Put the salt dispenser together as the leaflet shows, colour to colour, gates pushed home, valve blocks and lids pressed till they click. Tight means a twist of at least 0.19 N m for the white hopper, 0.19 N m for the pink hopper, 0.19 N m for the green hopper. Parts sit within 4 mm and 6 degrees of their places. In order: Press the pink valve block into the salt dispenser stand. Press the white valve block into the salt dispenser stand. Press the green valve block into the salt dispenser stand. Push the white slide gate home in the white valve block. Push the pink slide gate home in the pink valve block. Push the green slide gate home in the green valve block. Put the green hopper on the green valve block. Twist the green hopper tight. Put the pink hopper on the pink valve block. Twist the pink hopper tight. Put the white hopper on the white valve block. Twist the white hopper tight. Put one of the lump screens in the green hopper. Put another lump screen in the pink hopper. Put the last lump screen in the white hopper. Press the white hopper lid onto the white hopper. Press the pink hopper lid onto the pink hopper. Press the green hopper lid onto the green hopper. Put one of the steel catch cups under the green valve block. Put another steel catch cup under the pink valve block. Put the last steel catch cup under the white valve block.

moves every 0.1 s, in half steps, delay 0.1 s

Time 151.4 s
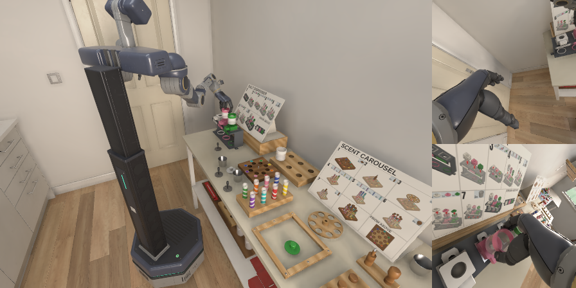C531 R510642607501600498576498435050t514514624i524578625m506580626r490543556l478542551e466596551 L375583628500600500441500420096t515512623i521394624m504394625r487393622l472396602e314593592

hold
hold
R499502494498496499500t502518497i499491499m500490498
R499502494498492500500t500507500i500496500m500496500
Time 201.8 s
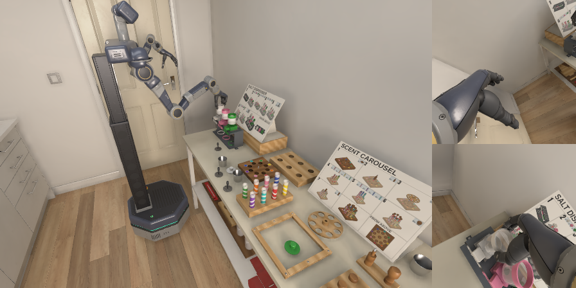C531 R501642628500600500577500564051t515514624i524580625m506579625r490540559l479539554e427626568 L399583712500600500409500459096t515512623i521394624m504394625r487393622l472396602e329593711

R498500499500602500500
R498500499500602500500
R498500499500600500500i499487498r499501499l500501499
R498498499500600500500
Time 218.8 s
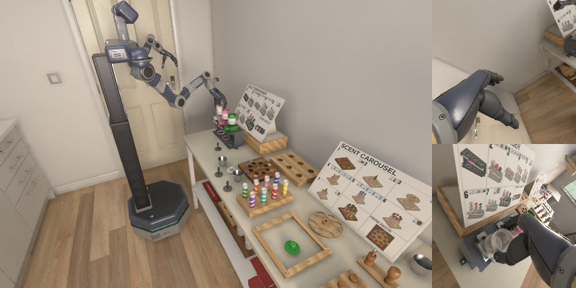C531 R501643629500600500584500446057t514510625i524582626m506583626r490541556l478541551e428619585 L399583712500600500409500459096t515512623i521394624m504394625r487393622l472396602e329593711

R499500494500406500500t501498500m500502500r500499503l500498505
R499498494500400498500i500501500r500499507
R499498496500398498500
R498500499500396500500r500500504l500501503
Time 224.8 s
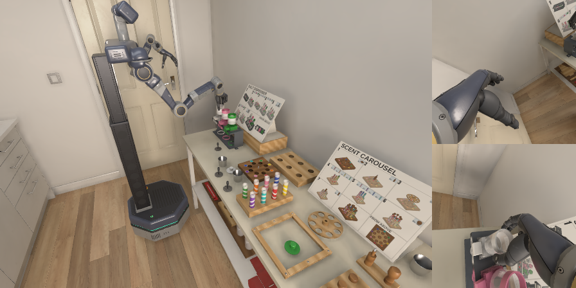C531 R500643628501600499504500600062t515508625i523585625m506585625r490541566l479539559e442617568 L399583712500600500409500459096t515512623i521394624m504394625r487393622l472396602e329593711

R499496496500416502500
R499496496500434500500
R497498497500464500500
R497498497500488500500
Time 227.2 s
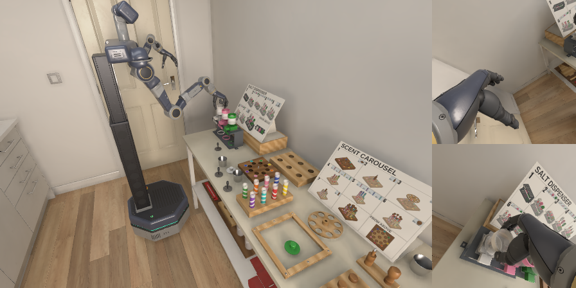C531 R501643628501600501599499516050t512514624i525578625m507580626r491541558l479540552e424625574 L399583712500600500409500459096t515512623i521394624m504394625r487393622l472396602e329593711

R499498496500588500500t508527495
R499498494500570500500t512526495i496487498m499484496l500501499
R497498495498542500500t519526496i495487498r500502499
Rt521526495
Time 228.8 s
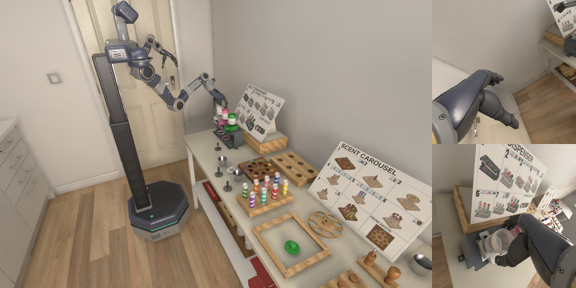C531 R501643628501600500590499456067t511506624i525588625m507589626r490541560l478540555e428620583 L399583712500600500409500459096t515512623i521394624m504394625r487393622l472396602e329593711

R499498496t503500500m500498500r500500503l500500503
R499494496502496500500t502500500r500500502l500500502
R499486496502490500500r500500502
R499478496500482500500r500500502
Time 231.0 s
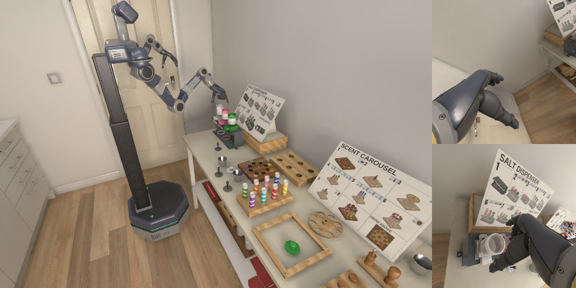C531 R501633628501600500599499484072t515488623i515605624m506544575r490541566l479540559e429621580 L399583712500600500409500459096t515512623i521394624m504394625r487393622l472396602e329593711

R495496481t500516501i500489501
R494494460500504500500i500488501
R492490432500508502500i500487500
R489488410500508502500i500487500
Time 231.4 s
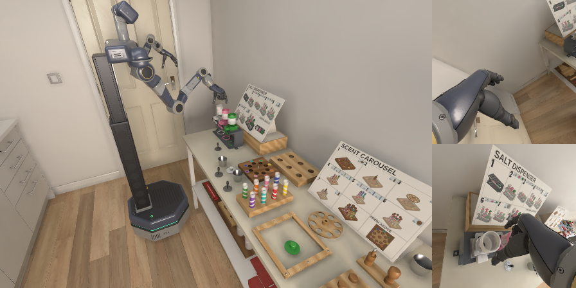C531 R500632620501600500598499481048t515505626i515591625m506544574r490541566l479540559e427623577 L399583712500600500409500459096t515512623i521394624m504394625r487393622l472396602e329593711

R488486398500510500500t500502498i500487500
R488492398500510500500t500511500i500487500
R488518406499510502500t500512500i500488500
R489548414498510500500t500511500i500489500
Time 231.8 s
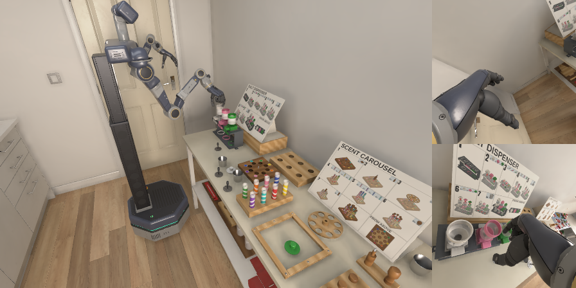C531 R497632599500600501597500474031t515513625i515574625m506544574r490541566l479540559e421628568 L399583712500600500409500459096t515512623i521394624m504394625r487393622l472396602e329593711

R491564420500508500500t500509500i499496500
R492570424500508500500t500509500i499496500
R492576432500508500500t501500500i500496500
R492584442500506500500t501508498i502487497m500500498r500500498l500500499
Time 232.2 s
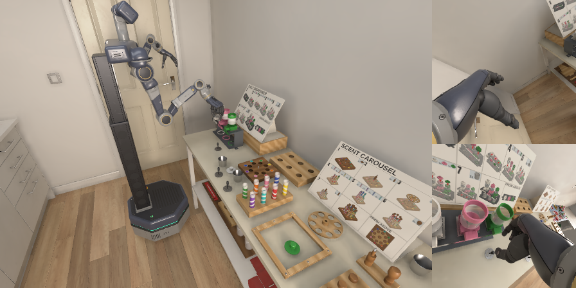C531 R496647582500600500595500468018t515523624i515568625m506544574r490541566l479540559e409633559 L399583712500600500409500459096t515512623i521394624m504394625r487393622l472396602e329593711

R493592454500504500500t500501500i500499500m500499500r500499500l500499501
R495596462500504500500t501510498i501493498m500500499r500500499l500500499
R496594466500504500500t500500501i499506501m500500501r500500501l500500501
R496588468t499500501i499505501
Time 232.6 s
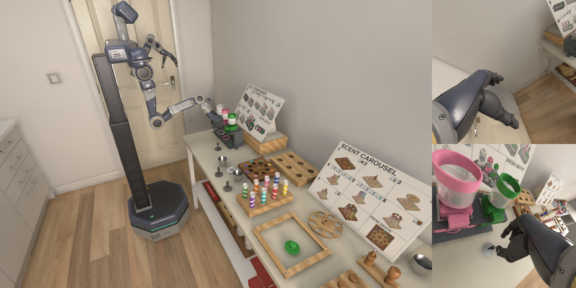C531 R495668574499600500594501465009t516529623i516561624m506544573r490540565l479539559e399634554 L399583712500600500409500459096t515512623i521394624m504394625r487393622l472396602e329593711

R496568474500502498500
R496544483
R498520490
R499506496500502500500
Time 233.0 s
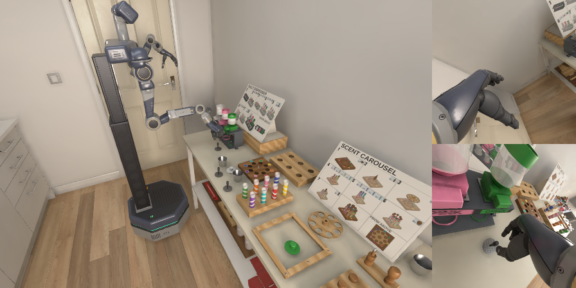C531 R495679570500600500594500465014t515526625i515567625m506544574r490540566l479539560e395634552 L399583712500600500409500459096t515512623i521394624m504394625r487393622l472396602e329593711

R500500498
hold
R498500499
R498512499
R500524498
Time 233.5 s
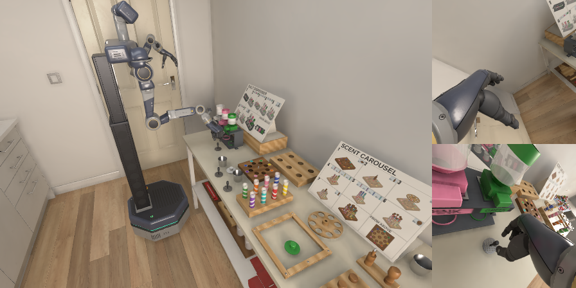C531 R495680570500600500593500464014t515526625i515567625m506544574r490540566l479539560e395634552 L399583712500600500409500459096t515512623i521394624m504394625r487393622l472396602e329593711

R500528498
R500524498
R498514499
R498506499
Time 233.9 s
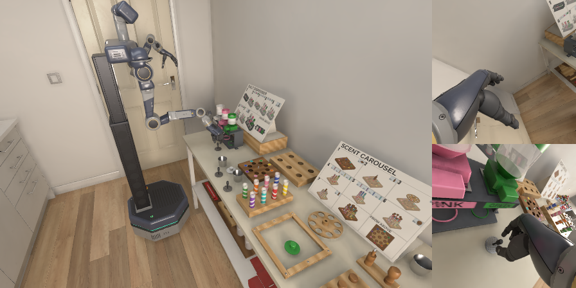C531 R495685570500600500593500464014t515526625i515567625m506544574r490540566l479539560e395634552 L399583712500600500409500459096t515512623i521394624m504394625r487393622l472396602e329593711

hold
hold
Rt500506500i500496500
Rt500507500i500495500
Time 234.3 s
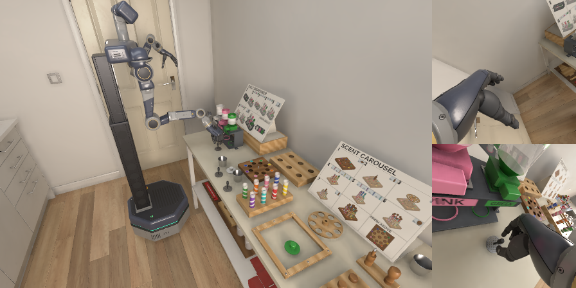C531 R494686570500600500593500464012t515528625i515566626m506544574r490540566l479539560e395634552 L399583712500600500409500459096t515512623i521394624m504394625r487393622l472396602e329593711

Rt500506500i500495500
Rt500506500i500495500
Rt500505500i500495500
Rt500505500i501494500
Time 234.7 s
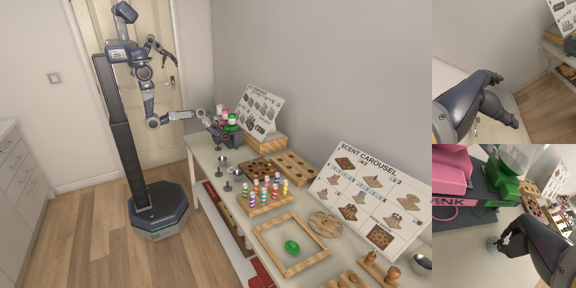C531 R494686570500600500593500464002t515535625i515560626m506544574r490540566l479539560e395634552 L399583712500600500409500459096t515512623i521394624m504394625r487393622l472396602e329593711

Rt501504499i501496499
Rt501509497i502491497m500500498r500500498l500500498
Rt501514494i502487494m500500497r500500497
Rt501515494i502486494m500500497r500500497l501500497
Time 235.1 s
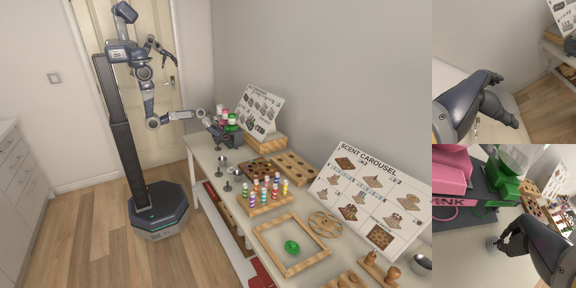C531 R494686570500600500593500464000t515536625i516559626m506544572r490540564l478539558e395634552 L399583712500600500409500459096t515512623i521394624m504394625r487393622l472396602e329593711

R500496498t501516495i502485495m500500497r500500497
R500482498t502515495m500500497r500500497l501501498
R500462498m500500497r500500497l501500498
R502436500m500500497r500500497l500500498
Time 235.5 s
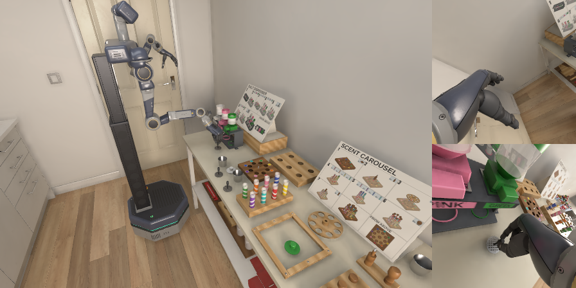C531 R495682570500600500593500464000t514536624i516559626m506544569r490540561l479540555e395634552 L399583712500600500409500459096t515512623i521394624m504394625r487393622l472396602e329593711

R507412502500500498500
R507402504m500500497r500501497l500500498
R507400504500498498500
R507398504499498496500m500500497l500501498
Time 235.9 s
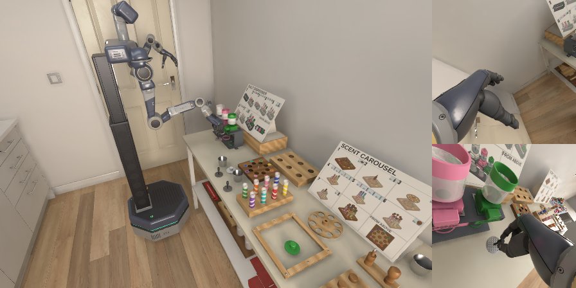C531 R496661571502600500593498464000t515536624i516559626m506544566r490541558l479540553e400634554 L399583712500600500409500459096t515512623i521394624m504394625r487393622l472396602e329593711

R509398504r499501498
R512398505498500499500
R514398509497500497500t503515495m500501499r499501499l500501499
R517400510499500494500
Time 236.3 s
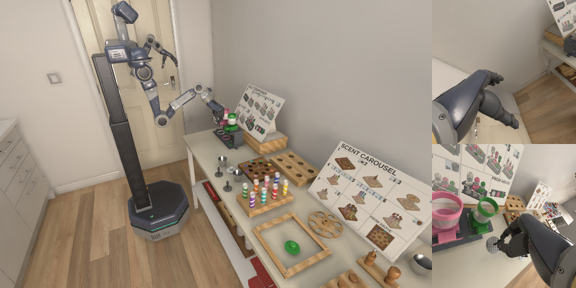C531 R499638573505600498593495465000t515536624i516559626m506544564r490542556l478541551e411632559 L399583712500600500409500459096t515512623i521394624m504394625r487393622l472396602e329593711

R519404512499500494500
R529414518496500493500
R543432527495500489500
R558474537494502483500
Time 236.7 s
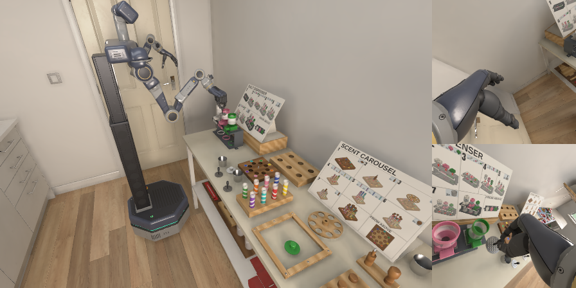C531 R506620578511599496593488465001t515536624i516559626m506545563r490542556l478541551e426627566 L399583712500600500409500459096t515512623i521394624m504394625r487393622l472396602e329593711

R564514542493500481500
R547530534494500485500
R529528518497500488500
R512518507
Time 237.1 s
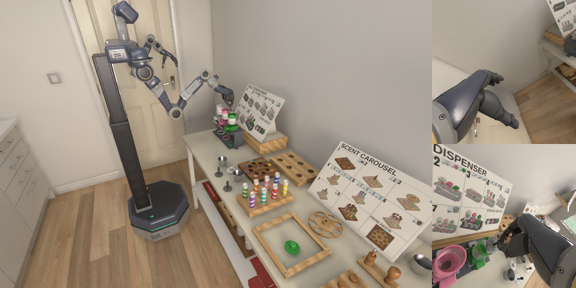C531 R518624585522597492591477465001t515536624i516559626m506545563r490542556l478541551e426626568 L400583712500600500409500459096t515512623i521394624m504394625r487393622l472396602e329593711

hold
hold
hold
R499502496500500498500
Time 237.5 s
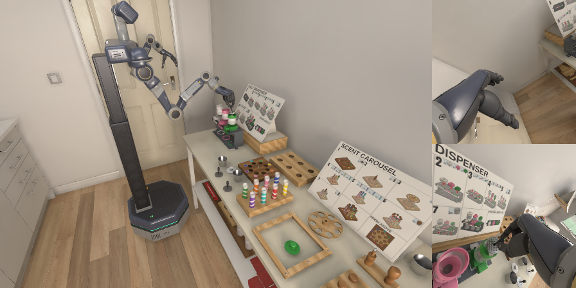C531 R518625586523597492591476465001t515536624i516559626m506545563r490542556l478541551e426626567 L399583712500600500409500459096t515512623i521394624m504394625r487393622l472396602e329593711

R497506497499500496500
R498508499499500494500
R496510499
R492508500500500498500
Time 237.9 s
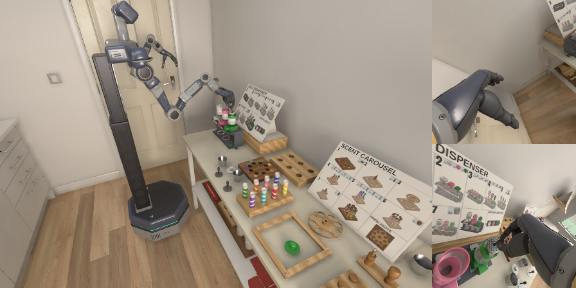C531 R518627586525596491590473465001t515536624i516559626m506545563r490542556l478541551e424628566 L399583712500600500409500459096t515512623i521394624m504394625r487393622l472396602e329593711

R490504500
R492506500
R496510499
R498510499
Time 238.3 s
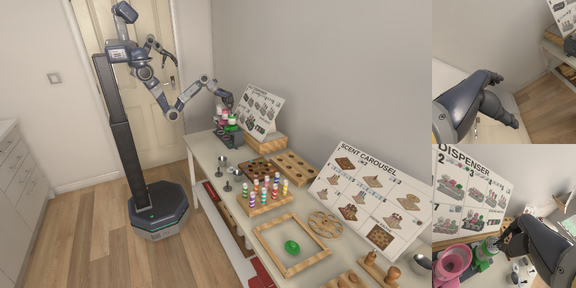C531 R517628586526596491590472466001t515536624i516559626m506545563r490542556l478541551e422628566 L399583712500600500409500459096t515512623i521394624m504394625r487393622l472396602e329593711

R500510498
hold
hold
hold
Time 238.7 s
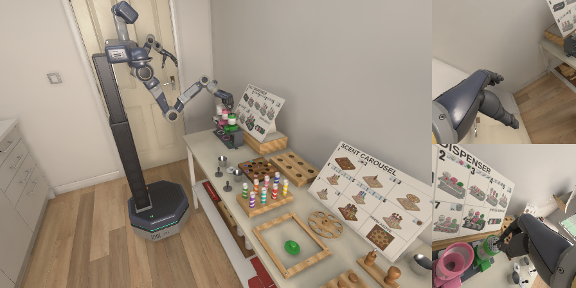C531 R517630586526596491590472465001t515536624i516559626m506545563r490542556l478541551e421629565 L399583712500600500409500459096t515512623i521394624m504394625r487393622l472396602e329593711

R501502496501500504500
R505506495504500507500
R507510494505500511500
R506510492505500513500
R506510492506500515500
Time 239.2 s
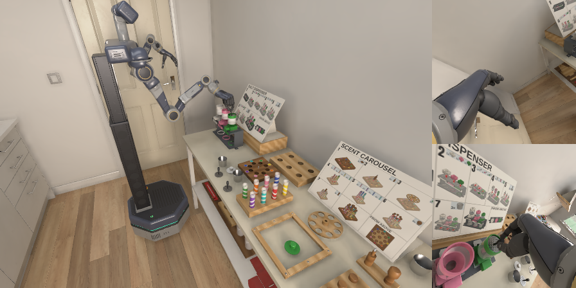C531 R518632586519598493591479465001t515536624i516559626m506545563r490542556l478541551e424627566 L399583712500600500409500459096t515512623i521394624m504394625r487393622l472396602e329593711

R507510494506500515500
R507510494505500513500
R507510494505500513500
R505516495505500511500
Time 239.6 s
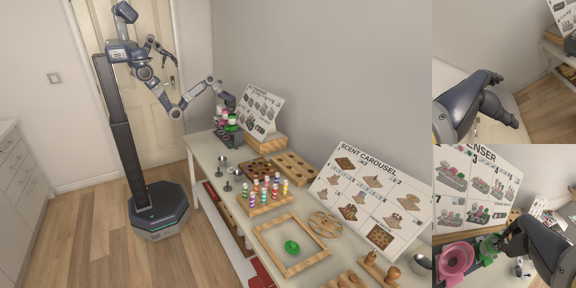C531 R519634585509600497593491464001t515536624i516559626m506545563r490542556l478541551e429625568 L399583712500600500409500459096t515512623i521394624m504394625r487393622l472396602e329593711

R503520495504500509500
R503524495
R501528498
R498524499
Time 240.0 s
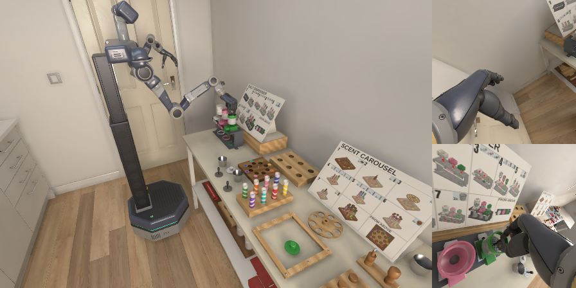C531 R520639585503600499593497464001t515536624i516559626m506545563r490542556l478541551e429625568 L399583712500600500409500459096t515512623i521394624m504394625r487393622l472396602e329593711

R498516499
hold
hold
hold
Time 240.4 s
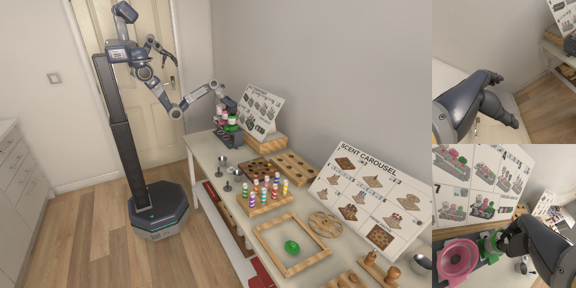C531 R520642585503600499593497464001t515536624i516559626m506545563r490542556l478541551e428626567 L399583712500600500409500459096t515512623i521394624m504394625r487393622l472396602e329593711

Rt501508498i501492498
Rt501500500i500499500
Rt500498500i500501500
Rt500497500i500502500
Rt500496500i500504500
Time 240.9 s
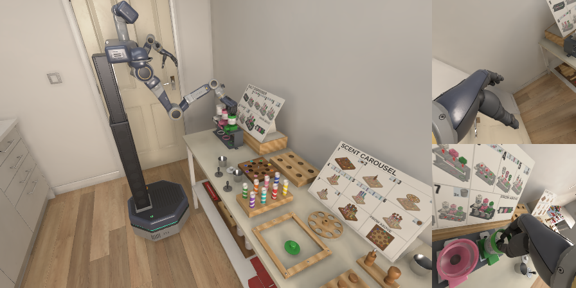C531 R520642585503600499593497464002t515535625i516559626m506545563r490542556l478541551e428626567 L399583712500600500409500459096t515512623i521394624m504394625r487393622l472396602e329593711

Rt500495500i499505500
Rt500494500i499506500
Rt500493501i499507500
Rt499492501i499508500
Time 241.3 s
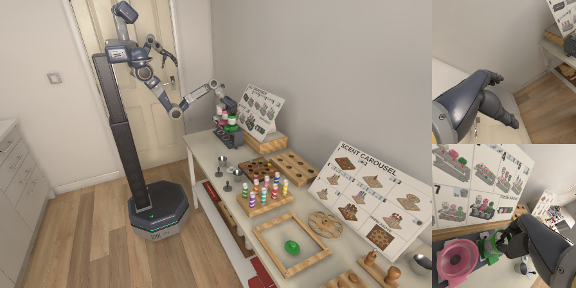C531 R520642585503600499593497464002t516535623i516560625m506545563r490542556l478541551e428626567 L399583712500600500409500459096t515512623i521394624m504394625r487393622l472396602e329593711

Rt499491501
R499494496t499491501i499508501
R497480497t499490502i499509502
R498462490t500498501i500503501m500498511r501498510l501498508
